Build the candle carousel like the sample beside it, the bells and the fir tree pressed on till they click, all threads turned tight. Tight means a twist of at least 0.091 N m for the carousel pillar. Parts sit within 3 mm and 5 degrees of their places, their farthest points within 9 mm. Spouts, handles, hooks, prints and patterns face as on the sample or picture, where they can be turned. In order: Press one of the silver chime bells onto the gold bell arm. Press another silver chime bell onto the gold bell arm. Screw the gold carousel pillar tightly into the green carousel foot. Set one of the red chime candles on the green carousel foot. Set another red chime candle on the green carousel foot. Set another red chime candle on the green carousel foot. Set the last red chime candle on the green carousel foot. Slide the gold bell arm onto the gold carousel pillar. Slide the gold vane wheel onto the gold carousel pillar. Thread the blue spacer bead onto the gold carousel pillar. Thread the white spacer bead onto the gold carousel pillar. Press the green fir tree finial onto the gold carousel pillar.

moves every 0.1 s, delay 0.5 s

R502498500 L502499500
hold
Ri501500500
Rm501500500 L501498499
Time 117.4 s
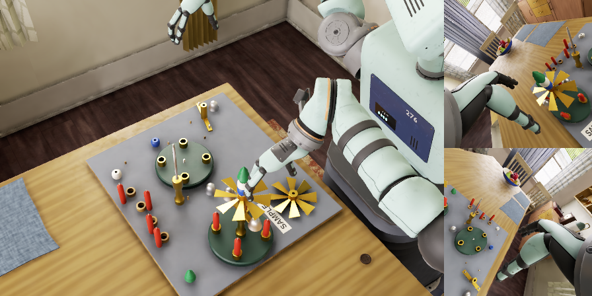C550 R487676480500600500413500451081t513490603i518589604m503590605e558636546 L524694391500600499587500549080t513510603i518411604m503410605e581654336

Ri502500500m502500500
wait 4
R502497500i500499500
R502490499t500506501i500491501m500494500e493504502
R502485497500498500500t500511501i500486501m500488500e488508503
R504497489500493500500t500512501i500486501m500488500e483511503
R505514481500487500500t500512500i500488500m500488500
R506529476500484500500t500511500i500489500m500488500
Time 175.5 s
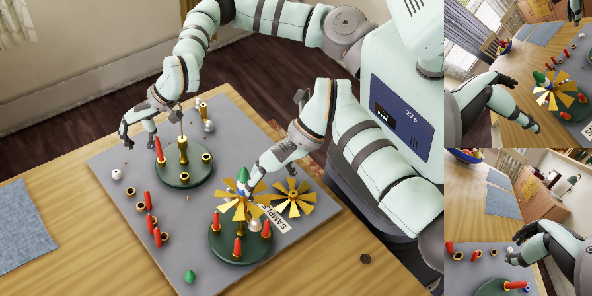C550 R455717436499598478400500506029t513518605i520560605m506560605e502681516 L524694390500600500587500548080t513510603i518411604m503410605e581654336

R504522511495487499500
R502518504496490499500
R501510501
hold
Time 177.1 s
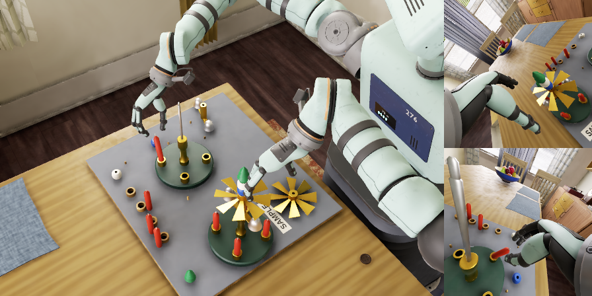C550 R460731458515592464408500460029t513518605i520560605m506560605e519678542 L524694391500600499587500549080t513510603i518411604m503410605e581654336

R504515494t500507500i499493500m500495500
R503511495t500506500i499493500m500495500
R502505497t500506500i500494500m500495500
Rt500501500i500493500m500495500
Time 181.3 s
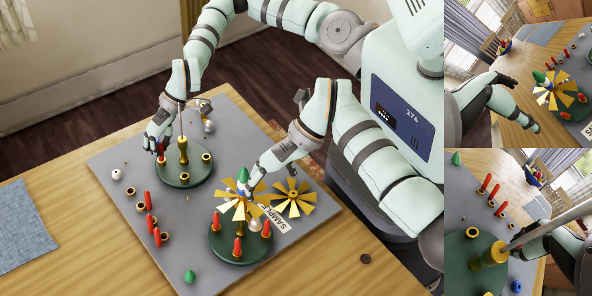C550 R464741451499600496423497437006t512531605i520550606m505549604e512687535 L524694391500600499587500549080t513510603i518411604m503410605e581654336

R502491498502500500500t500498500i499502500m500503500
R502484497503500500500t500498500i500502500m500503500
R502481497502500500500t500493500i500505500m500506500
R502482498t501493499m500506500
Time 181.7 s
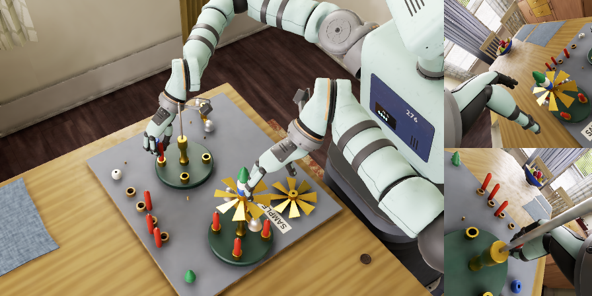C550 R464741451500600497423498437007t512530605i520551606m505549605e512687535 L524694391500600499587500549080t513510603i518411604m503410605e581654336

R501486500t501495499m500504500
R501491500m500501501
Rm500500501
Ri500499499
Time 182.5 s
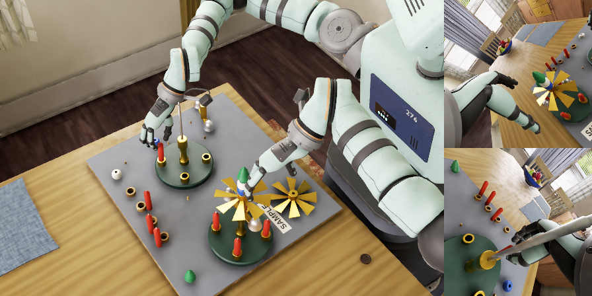C550 R464732450500600500422500437022t512522604i520557606m505556605e512683534 L524694391500600499587500549080t513510603i518411604m503410605e581654336

Ri500496500
R502499500t500504500i500496500m500495500
Rt500503500i500496500m500496500
Rt500503500i500496500m500496500
Rt500504500i500495500m500495500
Ri500495500m500495500
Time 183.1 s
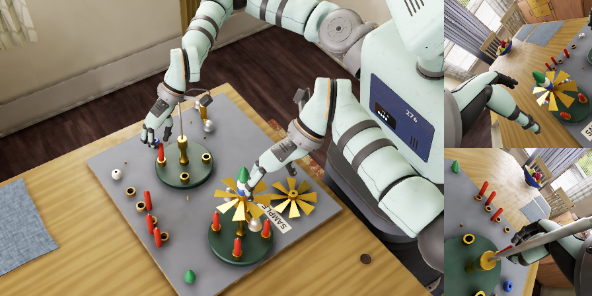C550 R464733450500600500422500437016t513524604i520553605m505553605e512683533 L524694391500600499587500549080t513510603i518411604m503410605e581654336

R500498501t500504500i500495500m500495500
R499499503t500501500m500499499
R499501503t500506498i499498499m500498498
R500503501
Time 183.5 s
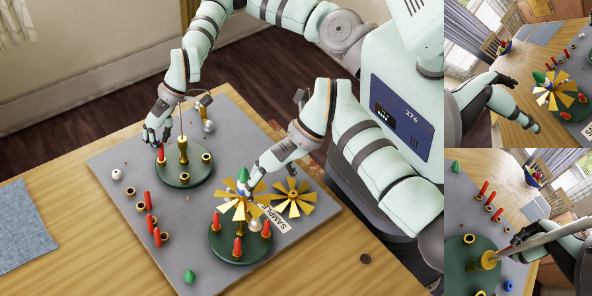C550 R464733450500600500422500437008t513528604i520549605m505548605e512683534 L524694391500600499587500549080t513510603i518411604m503410605e581654336

R501504500
R501506500
R501507500i499497499
R501508500
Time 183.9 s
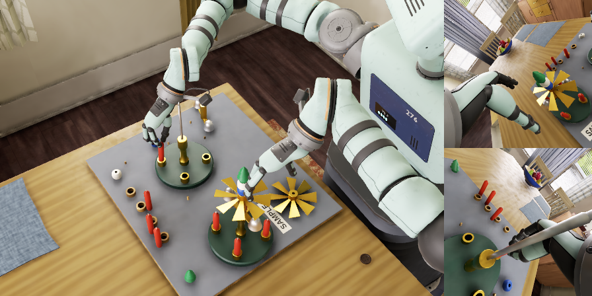C550 R464733451500600500423500437003t513529605i521545606m506544605e512683534 L524694390500600499587500549080t513510603i518411604m503410605e581654336

R500509501
R500509501
hold
hold
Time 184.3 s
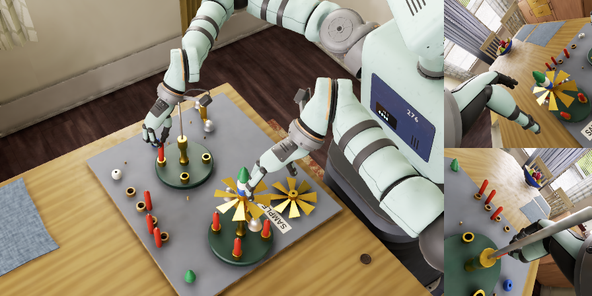C550 R464734451499600499423499437002t513530604i520546605m506545605e512683534 L524694391500600499587500549080t513510603i518411604m503410605e581654336

R501507501
hold
hold
R500507501
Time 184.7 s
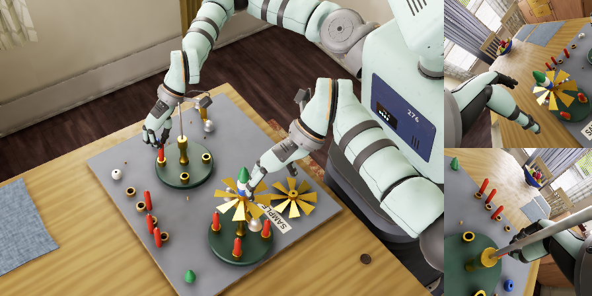C550 R464735451499600499423499437003t512530604i520546605m506545605e512684534 L525694390500600500587500549080t513510603i518411604m503410605e581654336

R498509501
R498511501
R500512501
R500511501
R501510501
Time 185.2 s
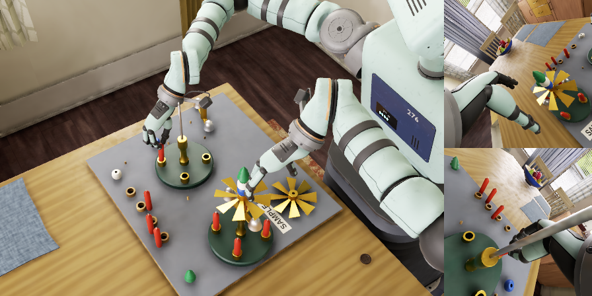C550 R464735451499600499423499437003t512530604i520546605m506545605e512684534 L524694390500600499587500549080t513510603i518411604m503410605e581654336

R501510501
R501510501501500499500
hold
hold
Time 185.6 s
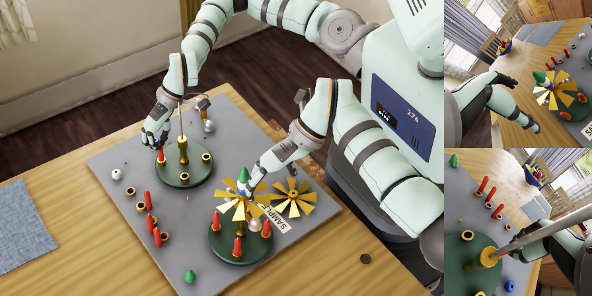C550 R463737451499600499422499437003t512530604i520546605m506545605e511685534 L524694390500600499587500549080t513510603i518411604m503410605e581654336

R501504501t501503500i500499500m500499500
R502499501t500501500i500500501m500500501
R502498501t500499500i500501500m500501500
Rt500498499i500502499m500502499
R502498500t500497500i500502499m500503499
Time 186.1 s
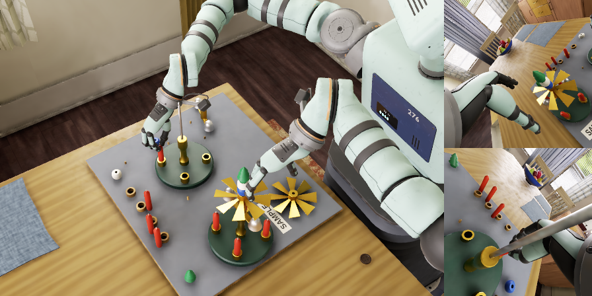C550 R463737451499600499422499437003t512530604i520546605m506545605e511686533 L525694390500600500587500549080t513510603i518411604m503410605e581654336

R502496500t500496500i500503500m500503500
R501489499t501491501i500511500m500510501
R501480497500498500500t501491501i500512500m500512501
R500473493500492500500t501494500
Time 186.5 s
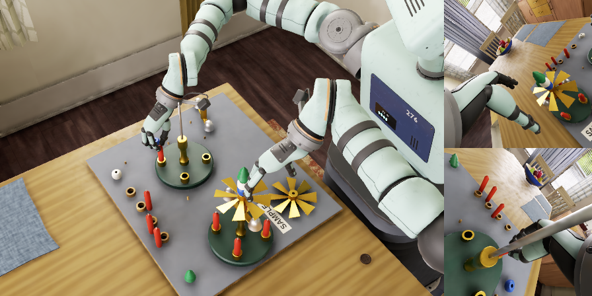C550 R463736451500600500422500437004t512530604i521547606m506546605e512685534 L524694390500600499587500549080t513510603i518411604m503410605e581654336

R498469489500487500500
R496470487500484500500t500499500
R496474486500483500500
R497477486500483500500
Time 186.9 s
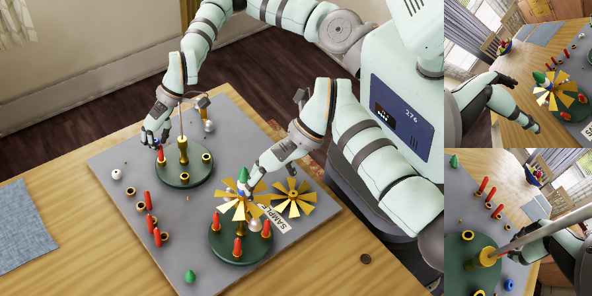C550 R463735451500600500422500437013t512525604i521551605m506550605e512684534 L524694391500600499587500549080t513510603i518411604m503410605e581654336

R497479485500482500500
R497479485500482501500
R497478484500483501500
R498475481500485500500
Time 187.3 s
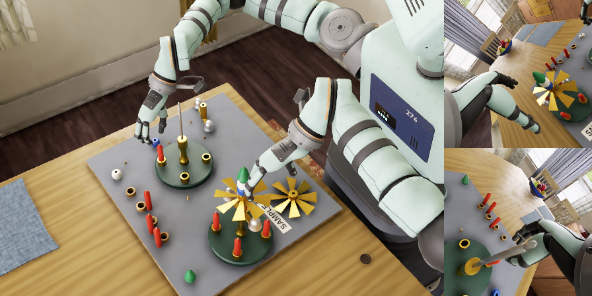C550 R462723447500600500435500424028t513519604i521561605m506560605e510681531 L524694391500600499587500549080t513510603i518411604m503410605e581654336

R499470476500488500500
R502464472
R504460469500501500500
R506462470500509500500
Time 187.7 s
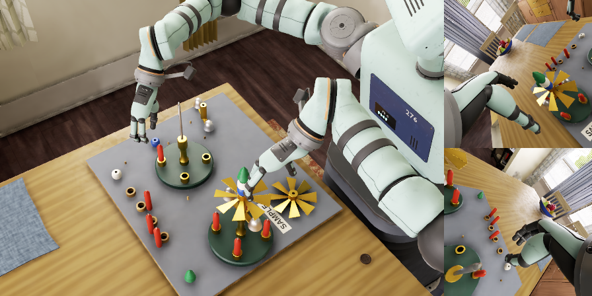C550 R459713440500600500458500409029t512519605i521561605m506560605e506682524 L524694391500600499587500549080t513510603i518411604m503410605e581654336

R508467474500514501500
R508472478499517501500
R508475481499518501500
R508479483500517500500
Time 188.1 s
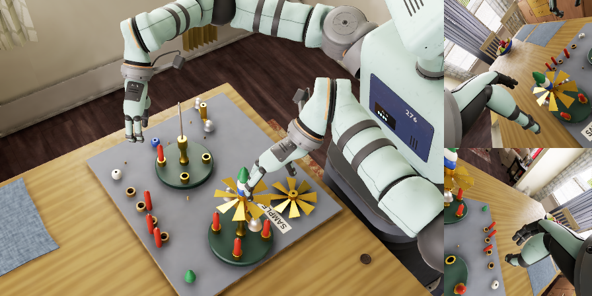C550 R458701430500600500475500403029t512519605i521561605m506560605e501679511 L524694391500600499587500549080t513510603i518411604m503410605e581654336

R508481483500517500500
R508484483500517501500
R507486484500518501500
R507490484500518500500
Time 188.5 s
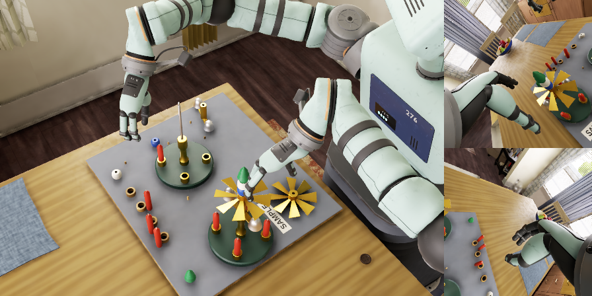C550 R461686418500600500457500410029t512519605i521561605m506560605e499670501 L524694390500600499587500549080t513510603i518411604m503410605e581653336

R506495484499518500500
R505502485499517501500
R505509485500517501500
R505520486500516500500
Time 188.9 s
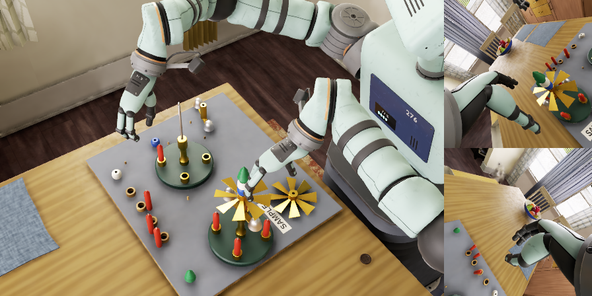C550 R463678411500600500435500424029t512519605i521561605m506560605e500662494 L524694390500600499587500549080t513510603i518411604m503410605e581654336

R503530488500514500500
R501540491500512500500
R500547492500511500500
R500551494500509500500
